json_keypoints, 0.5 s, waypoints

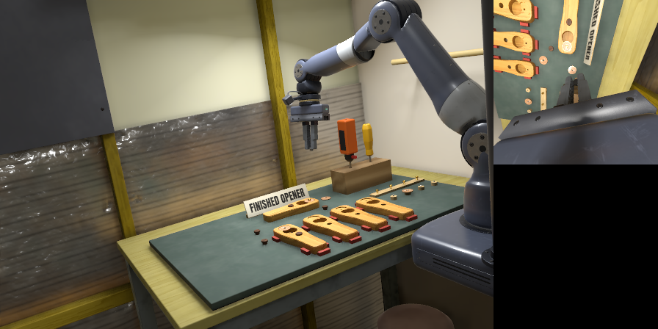R 593 107 188, -8 17 -98, 90 43 0, 11. Base. Camera -534 847 437, 89 -41 -20, -44 -88 -15
{"arm": {"points": [602.5, 87.5, 305.8, 578.8, 100.7, 187.9, 606.4, 114.1, 187.8]}, "base": [0.0, 0.0, 0.000]}

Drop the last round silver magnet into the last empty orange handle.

{"arm": {"points": [448.2, 182.7, 246.3, 424.8, 195.7, 128.5, 449.0, 209.2, 128.4]}}
